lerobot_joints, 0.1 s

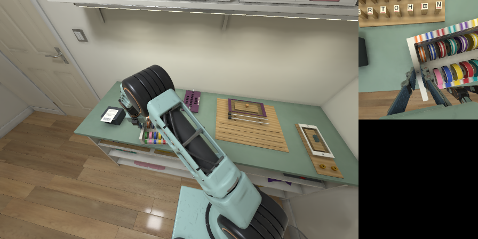R joints -56 57 -4 79 -5 36 48, 428 484 873, 18 4 -98, 18 -98 -1, 16. Torso joints 434. Base. Camera -6 152 1564, 62 13 -78, 20 -98 0
{"j1.pos": -56.3, "j2.pos": 56.9, "j3.pos": -4.4, "j4.pos": 79.2, "j5.pos": -5.4, "j6.pos": 36.3, "j7.pos": 48.1, "grip.pos": 11, "t1.pos": 433.6, "forward.pos": 0.0, "left.pos": 0.0, "turn_left.pos": 0.0}

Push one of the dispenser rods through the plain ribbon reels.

{"j1.pos": -56.5, "j2.pos": 56.6, "j3.pos": -4.7, "j4.pos": 79.5, "j5.pos": -5.7, "j6.pos": 37.0, "j7.pos": 48.3, "grip.pos": 0, "t1.pos": 433.7, "forward.pos": 0.1, "left.pos": 0.0, "turn_left.pos": 0.0}
